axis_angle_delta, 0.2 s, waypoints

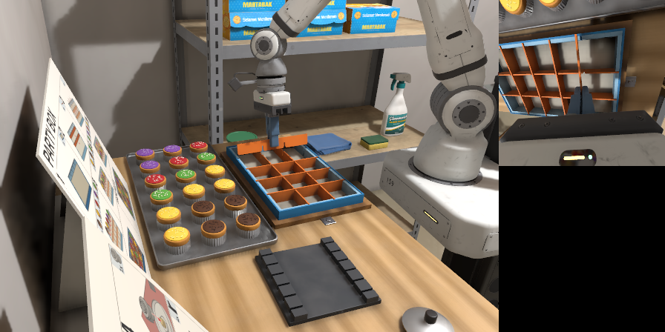R 448 -142 839, -3 20 -98, 10 -97 -21, 1. Base. Camera 760 723 1250, -25 -85 -46, -96 27 2

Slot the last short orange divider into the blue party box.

position: 0.0 0.0 -0.1; rotation: -0.99 0.03 0.13 0.2; gripper: 0.0
